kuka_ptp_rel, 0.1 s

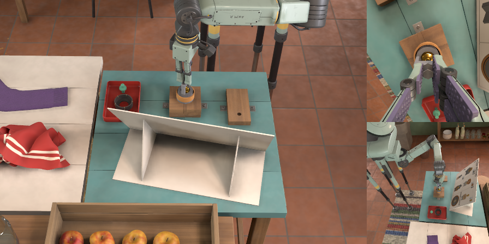R joints -13 117 79 99 62 96 -150, 577 -319 138, 0 0 -100, 87 -50 0, 14. Torso joints 545. Camera 1653 -476 1225, -63 9 -77, 12 99 1

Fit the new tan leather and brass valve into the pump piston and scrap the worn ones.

PTP_REL {A1 0.02, A2 -0.14, A3 -0.11, A4 0.01, A5 0.11, A6 0.13, A7 0.90}
GRIP(8.3)
